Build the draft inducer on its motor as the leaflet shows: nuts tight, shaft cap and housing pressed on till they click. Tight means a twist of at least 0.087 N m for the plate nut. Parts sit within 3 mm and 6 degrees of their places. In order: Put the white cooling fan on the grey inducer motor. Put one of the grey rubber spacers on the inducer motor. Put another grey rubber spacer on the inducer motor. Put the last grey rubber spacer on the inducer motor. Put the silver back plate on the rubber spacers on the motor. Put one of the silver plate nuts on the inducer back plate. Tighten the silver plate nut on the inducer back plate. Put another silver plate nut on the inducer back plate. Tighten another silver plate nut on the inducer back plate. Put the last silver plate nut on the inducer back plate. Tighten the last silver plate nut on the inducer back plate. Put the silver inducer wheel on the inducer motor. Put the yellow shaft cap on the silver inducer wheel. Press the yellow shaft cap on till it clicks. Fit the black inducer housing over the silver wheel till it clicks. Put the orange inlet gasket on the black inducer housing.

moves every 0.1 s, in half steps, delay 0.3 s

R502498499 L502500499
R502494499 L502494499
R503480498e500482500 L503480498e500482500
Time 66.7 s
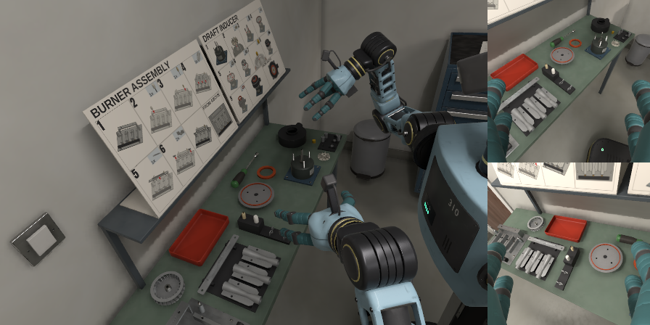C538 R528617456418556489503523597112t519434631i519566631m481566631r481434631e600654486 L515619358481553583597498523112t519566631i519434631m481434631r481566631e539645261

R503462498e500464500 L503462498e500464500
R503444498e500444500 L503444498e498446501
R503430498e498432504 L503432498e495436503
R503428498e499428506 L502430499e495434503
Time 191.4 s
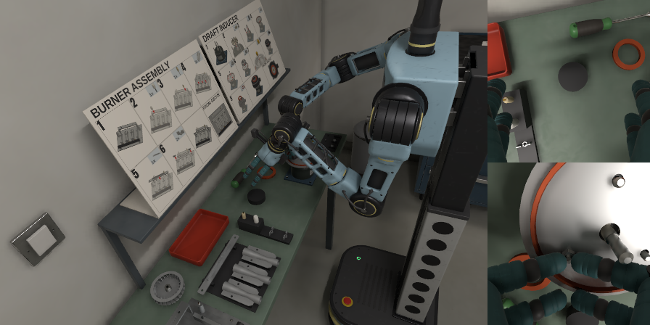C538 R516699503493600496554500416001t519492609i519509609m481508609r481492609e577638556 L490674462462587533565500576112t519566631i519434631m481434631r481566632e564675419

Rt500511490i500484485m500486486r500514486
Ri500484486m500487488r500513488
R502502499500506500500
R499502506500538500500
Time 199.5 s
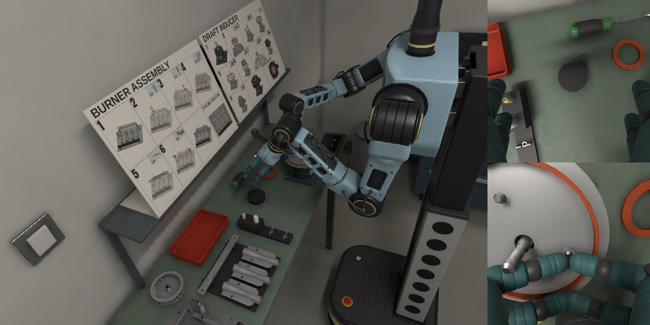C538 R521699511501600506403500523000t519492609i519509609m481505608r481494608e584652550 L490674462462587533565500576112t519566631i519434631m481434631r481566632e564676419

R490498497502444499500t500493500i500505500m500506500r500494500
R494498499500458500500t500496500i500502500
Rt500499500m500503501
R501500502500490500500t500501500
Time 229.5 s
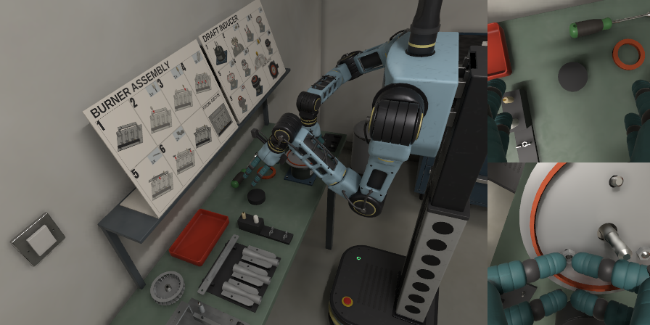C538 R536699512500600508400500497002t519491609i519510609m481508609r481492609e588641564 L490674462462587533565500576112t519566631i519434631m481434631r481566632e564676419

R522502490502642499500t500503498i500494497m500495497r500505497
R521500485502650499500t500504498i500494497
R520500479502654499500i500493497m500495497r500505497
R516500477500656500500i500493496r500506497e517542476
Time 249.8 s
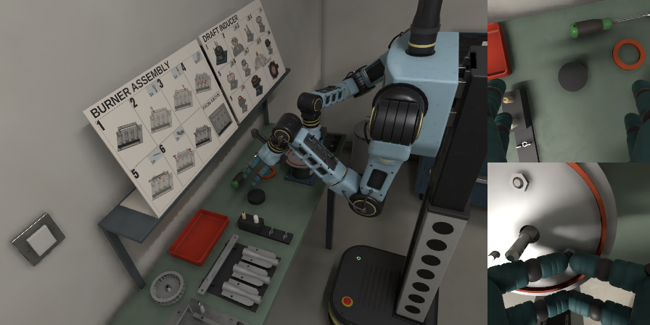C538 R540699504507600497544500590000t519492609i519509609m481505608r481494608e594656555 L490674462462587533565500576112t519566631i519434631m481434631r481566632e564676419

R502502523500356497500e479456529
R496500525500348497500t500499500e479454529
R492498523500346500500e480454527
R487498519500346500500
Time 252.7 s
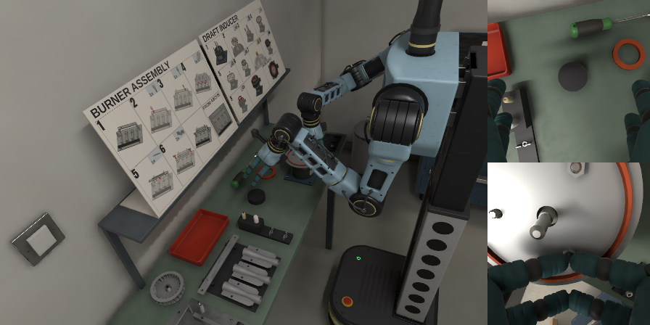C538 R541699506508600499509500600000t519492609i519509609m481506608r481494608e593653557 L490674461462587533565500576112t519566631i519434631m481434631r481566632e564676419

R503502498
hold
hold
R504502499500496500500t500506496i500490493m500493495r500507495
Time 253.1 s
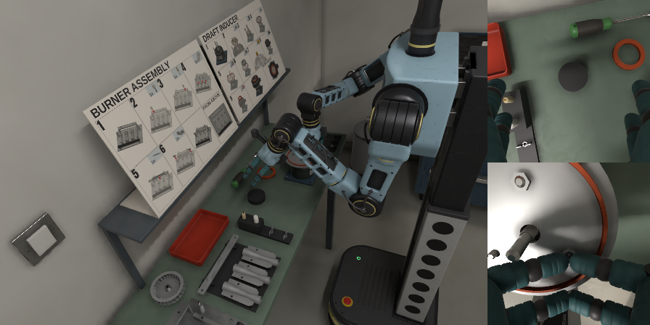C538 R540699504507600497545500589000t519492609i519509609m481505608r481495608e594655555 L490674462462587533565500576112t519566631i519434631m481434631r481566632e564676419

R504502502500486500500t500502498i500497497m500498498r500502498
R506502508500450500500t500499500i500501500m500501500r500499500
R508502514500410500500t500496500i500504500m500503500r500497500
R505502521500376500500m500503500r500497500
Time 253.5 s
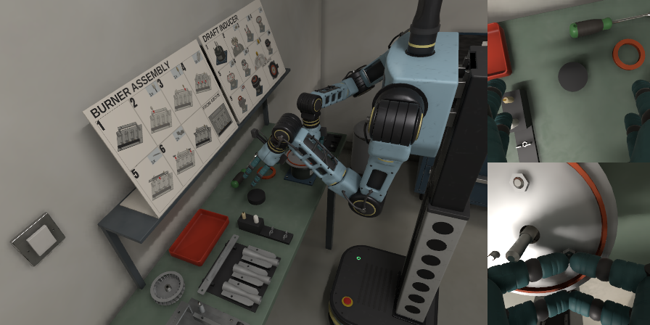C538 R540699504507600497544500590000t519492609i519509609m481506608r481494608e594655555 L490674462462587533565500576112t519566631i519434631m481434631r481566632e564676419

R502500523500358500500
R494500523500350500500e478454528
R490498521502346499500i500499500
R487498519502346499500i500499500m500502500r500498500
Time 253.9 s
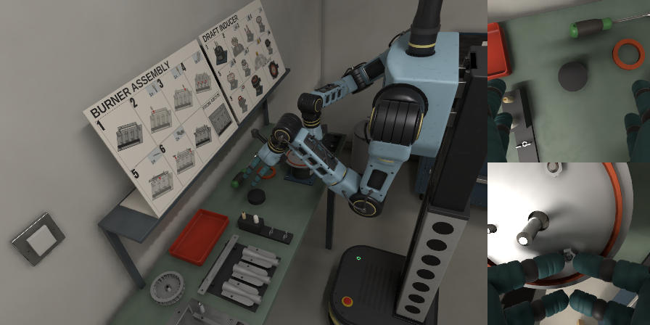C538 R541699507507600501490500600007t519489609i519512609m481509608r481491608e593651558 L490674462462587533565500576112t519566631i519434631m481434631r481566632e564676419

R484498516500346497500
R481498511499346498500m500502501r500498501
R479498508499352498500
R483498504500392500500e485470510
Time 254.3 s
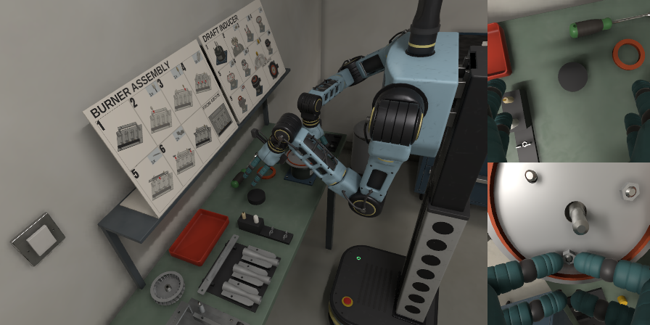C538 R539699511504600507420499560007t519488609i519512609m481510608r481490608e589645562 L490674462462587533565500576112t519566631i519434631m481434631r481566632e564676419

R491498501500436500500
hold
hold
R502500499
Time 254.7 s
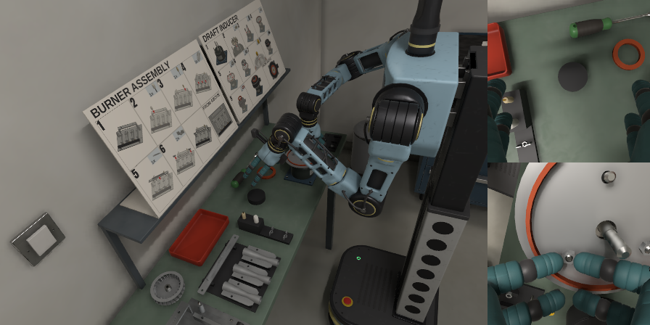C538 R536699512500600508400500498007t519488609i519511609m481511609r481489609e587640564 L490674462462587533565500576112t519566631i519434631m481434631r481566632e564676419

hold
R502500499500502500500t500505500i500495500m500495500r500505500
R502500499500504500500
R504500499500514500500t500505500i500499500m500495500r500505500
R510500498500550500500t500501499i500499499m500500499r500500499
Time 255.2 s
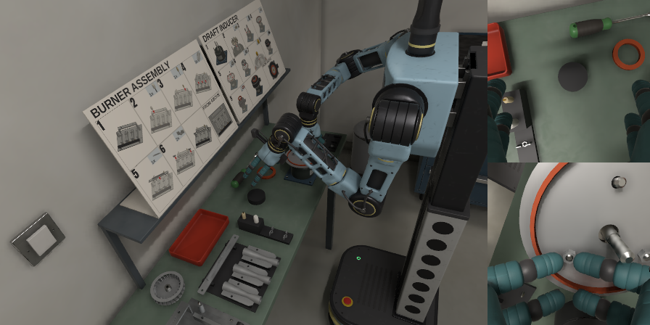C538 R536699512500600508400500495006t519489609i519511609m481511609r481489609e587639564 L490674462462587533565500576112t519566631i519434631m481434631r481566632e564676419

R517502496500590500500t500502498i500495497m500497497r500503497
R520502493500624500500t500502497i500494496m500496496r500504496
R522502490500644500500t500504497i500493496m500495496r500505496
R523500484502652499500t500505497m500495497r500505497e516536481
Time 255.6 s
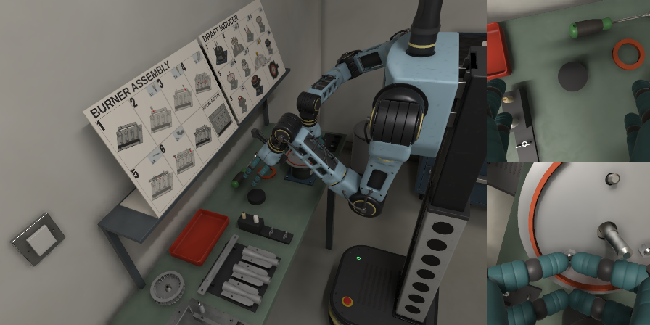C538 R537699512501600507401500515001t519492609i519509609m481507609r481493609e587641564 L490674462462587533565500576112t519566631i519434631m481434631r481566632e564676419

R520500479502654499500i500493496m500495497r500505497e515536480
R516500477502656499500i500492495m500494497r500506497
R509502474501656502500t500506496i500491494m500494496r500506496
R504502475500656500500
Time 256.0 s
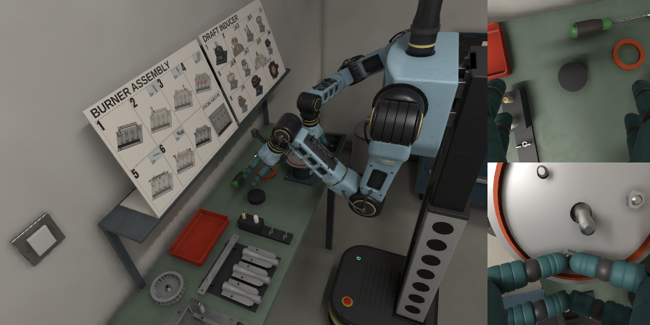C538 R540699510506600504441500580001t519492609i519509609m481506607r481494607e590647561 L490674462462587533565500576112t519566631i519434631m481434631r481566632e564676419

R500502476500646500500i500490493m500493494r500507494
R499502481500608500500t500507495m500492494r500508494e511528478
Ri500489492
R501502494500526500500
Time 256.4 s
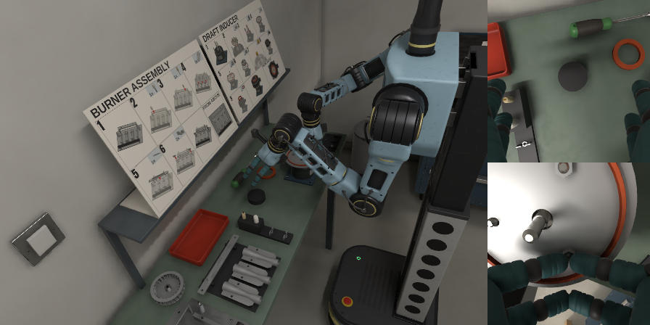C538 R541699506507600498520500598000t519492609i519509609m481506608r481494608e593654557 L490674462462587533565500576112t519566631i519434631m481434631r481566632e564676419

Rt500508494i500488491m500491493r500509493
hold
hold
R504502499500494500500t500506496i500491494m500493495r500507495
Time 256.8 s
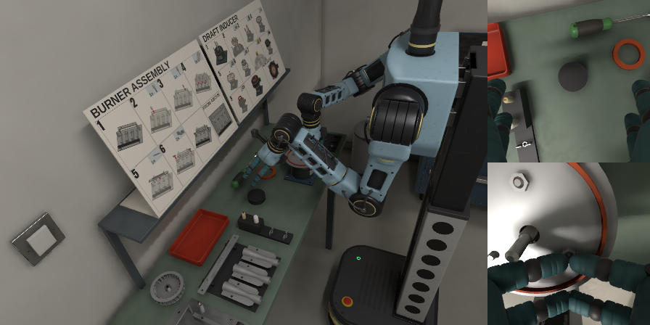C538 R540699504507600497546500589000t519492609i519508609m481505607r481495607e594655555 L490674462462587533565500576112t519566631i519434631m481434631r481566632e564676419

R504502502500484500500t500502499i500497498m500498499r500502499
R506502508500448500500t500499500i500501500m500501500r500499500
R506502513500410500500t500496500i500504500m500503500r500497500
R504502519502376499500
R502500523502356499500m500502499r500498499
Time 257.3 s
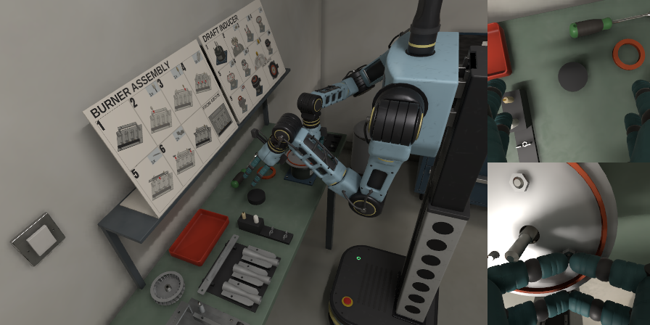C538 R540699505507600497542500591000t519492609i519509609m481506608r481494608e594655556 L490674462462587533565500576112t519566631i519434631m481434631r481566632e564676419

R496498525500348497500t500499500e478454528
R492498523499346498500m500502500r500498500e480454527
R487498519499346498500i500499500m500502501r500498501e477454523
R484498516500346500500m500502501r500498501e479458519
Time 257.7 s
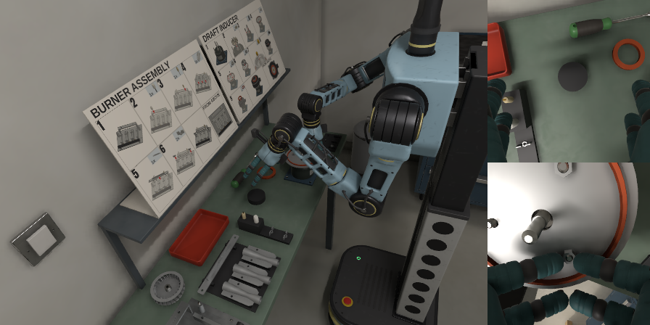C538 R541700508507600502480499598007t519488609i519512609m481508608r481492608e592650559 L490674462462587533565500576112t519566631i519434631m481434631r481566632e564676419

R479498512500346500500m500502501e480460517
R479498508500354500500r500499501e482464513
R483500504502392499500
hold
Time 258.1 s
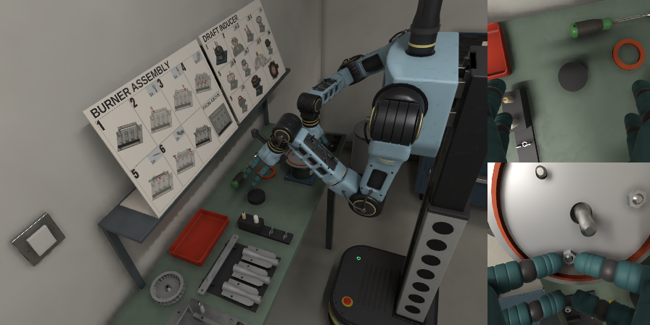C538 R538699511504600507414500551007t519488609i519512609m481510608r481490608e588643563 L490674462462587533565500576112t519566631i519434631m481434631r481566632e564676419

R497498500500474500500
hold
R502498499
hold
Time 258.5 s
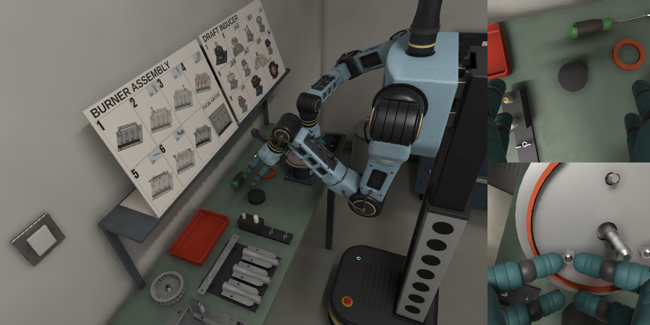C538 R536699512500600508400500497007t519488609i519511609m481511608r481489609e587640564 L490674462462587533565500576112t519566631i519434631m481434631r481566632e564676419

Rt500505500i500495500m500496500r500505500
R503500498500504500500
R504500499500514500500t500505500i500495500m500496500r500505500
R510500498500550500500t500499500i500501500m500496501r500504500
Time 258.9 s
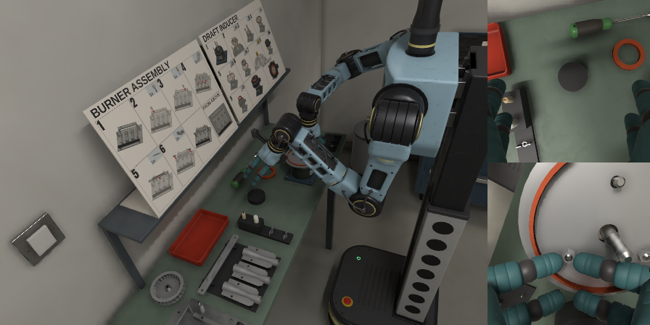C538 R535699512499600508400500495005t519489609i519511609m481511609r481490609e587639564 L490674462462587533565500576112t519566631i519434631m481434631r481566632e564676419

R517502496500590500500t500501499i500498498m500499499r500502499
R521502492500624500500t500504497i500493495m500495496r500505496
R524502488500642500500t500507495i500489492m500491492r500509492e516534484
R523502484500652500500t500508494i500488491m500490492r500510491e516536481
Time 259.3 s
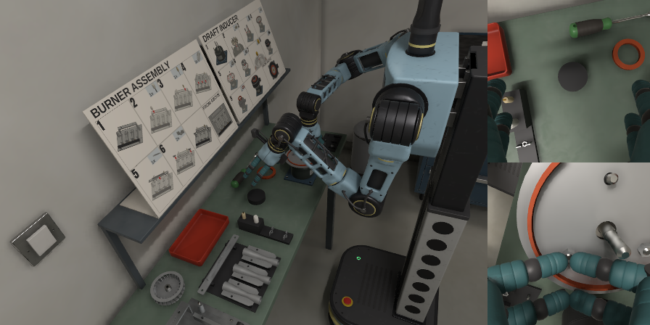C538 R536699512501600508401500515001t519491609i519509609m481507609r481494609e587641564 L490674462462587533565500576112t519566631i519434631m481434631r481566632e564676419

R520502479502654499500e515538480
R516502477502656499500e517542476
R512502475500656500500e518542473
R506502474500656500500
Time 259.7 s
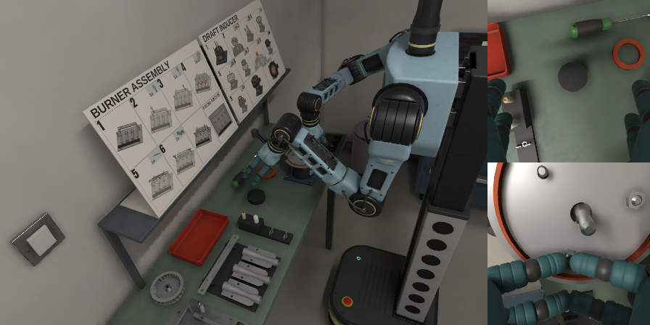C538 R540699510506600504440500580001t519492609i519509609m481506607r481495608e590646561 L490674462462587533565500576112t519566631i519434631m481434631r481566632e564676419

R502502474500648500500
R499502481500608500500
R499500488500564500500
hold
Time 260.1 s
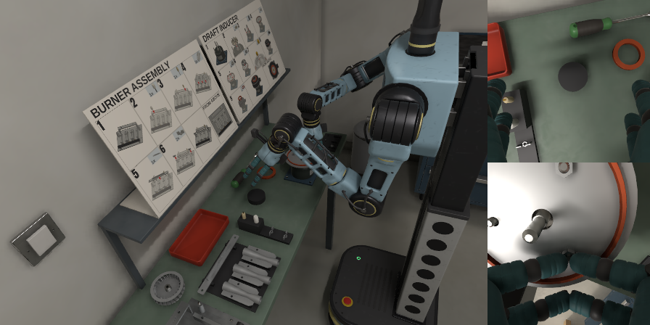C538 R541699506507600498519500598000t519492609i519508609m481506607r481495607e593653557 L490674462462587533565500576112t519566631i519434631m481434631r481566632e564676419

hold
hold
hold
R504502499500496500500t500506496i500491494m500494495r500507495
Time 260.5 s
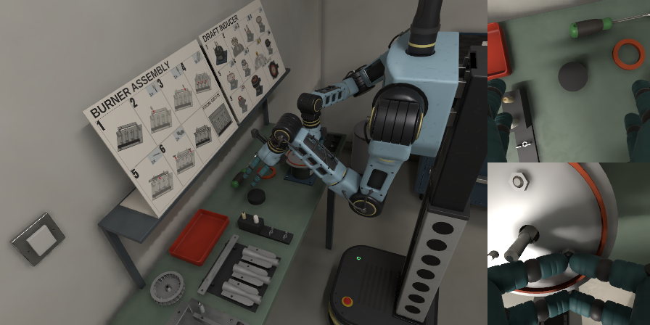C538 R540699504507600496546500589000t519492609i519508609m481506607r481495607e594655555 L490674462462587533565500576112t519566631i519434631m481434631r481566632e564676419

R504502502500486500500t500502499i500497498m500498498r500502498
R505502507500450500500t500499500i500501500m500501500r500499500
R506502513500410500500t500497500i500503500m500503500r500497500
R504500519500376500500e481462528
R502500523502358499500t500497500e477456530
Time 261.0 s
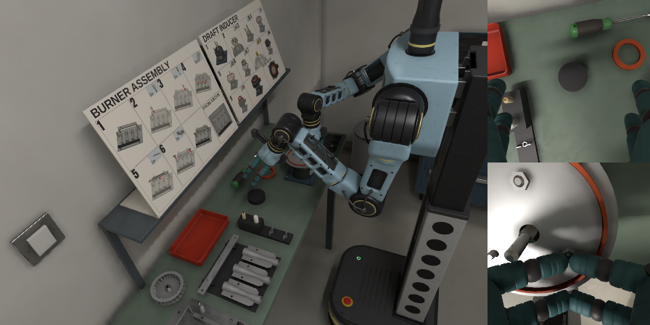C538 R540699505507600497539500592001t519492609i519509609m481507608r481494608e594655555 L490674462462587533565500576112t519566631i519434631m481434631r481566632e564676419

R496500525502350499500t500499500i500502501e476454529
R490498521500346497500e480456524
R487498519499346498500i500501500e480458521
R483498517499346498500m500501500r500498500e481458518
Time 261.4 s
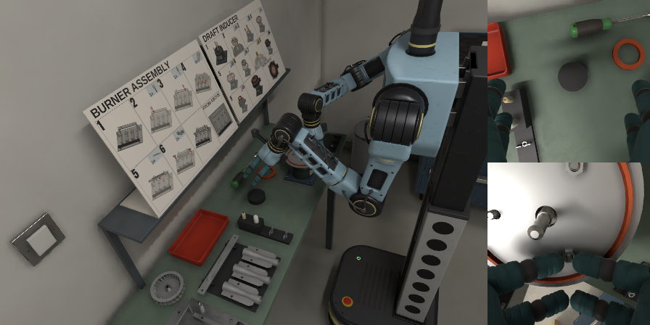C538 R541700508507600503470499595006t519489609i519511609m481509608r481492608e591649560 L490674462462587533565500576112t519566631i519434631m481434631r481566632e564676419

R479498512500346500500i500499500r500497500e481460515
R479498508500352500500m500501501r500497501e482464513
R485498503500392500500m500501501
R493500500500436500500m500501501
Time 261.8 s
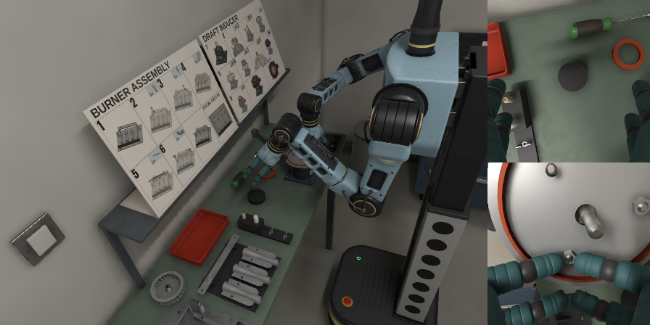C538 R538699511503600507409500542007t519489609i519512609m481510608r481491608e588643563 L490674462462587533565500576112t519566631i519434631m481434631r481566632e564676419

Ri500501500m500501501
hold
hold
hold
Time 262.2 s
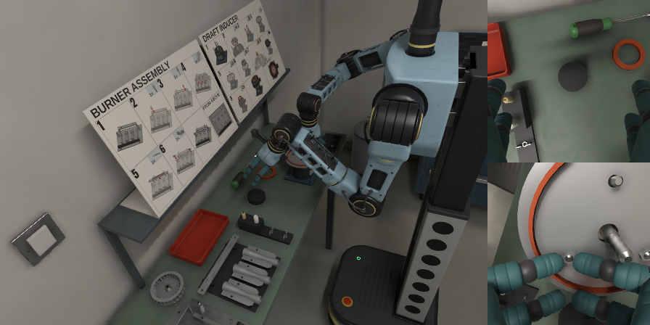C538 R536699512500600508400500495006t519489609i519511609m481511608r481489609e587639564 L490674462462587533565500576112t519566631i519434631m481434631r481566632e564676419

R502498499500506500500t500504500i500495500m500495500r500504500
R503498500500516500500
R509498499500550500500t500504500r500505500
R518500497500590500500t500500501i500501500m500496500r500505500
R521502492500624500500t500502498i500496497m500497497r500503497
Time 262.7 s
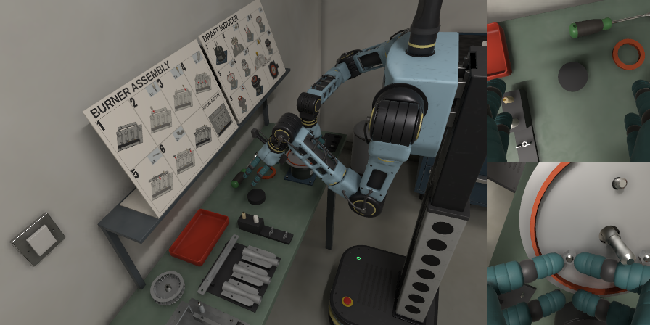C538 R536699512499600508400500496004t519490609i519510609m481509609r481491609e587640564 L490674462462587533565500576112t519566631i519434631m481434631r481566632e564676419

R524502488500644500500t500503497i500495496m500496496r500503496e514534485
R521502485502652499500t500504498i500493496m500494496r500505496
R520500479502654499500t500505497i500493496m500494496r500505496
R516500477500654500500i500492495r500506496
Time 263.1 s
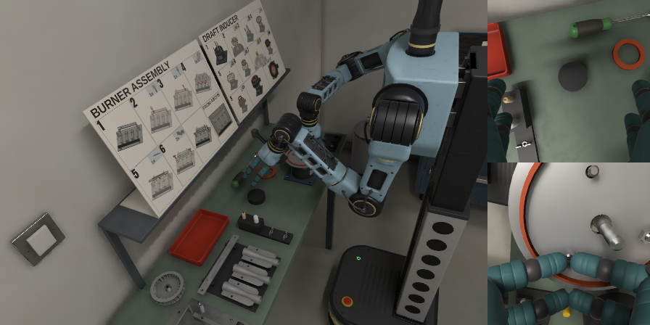C538 R538699511503600507409500541001t519492609i519509609m481506609r481494609e589644563 L490674462462587533565500576112t519566631i519434631m481434631r481566632e564676419

R510502476500654500500m500494496
R504502475500656500500t500506496i500491494m500493495r500507495e519542472
R500502476500648500500e517538471
R499502481502610499500t500507495i500490493m500492494r500508494
